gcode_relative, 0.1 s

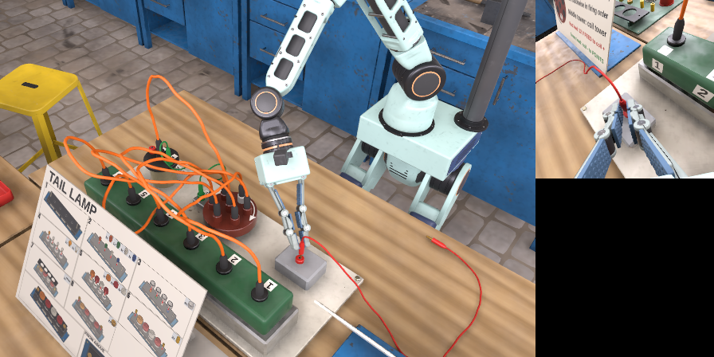R 571 53 103, 35 62 -70, 87 -50 -1, 10. Base. Camera 1143 438 905, -57 -47 -68, -65 76 2

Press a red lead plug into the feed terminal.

G91 G1 X-0.9 Y0.3 Z-3.8 A0.0 B0.0 C0.0 S0.2
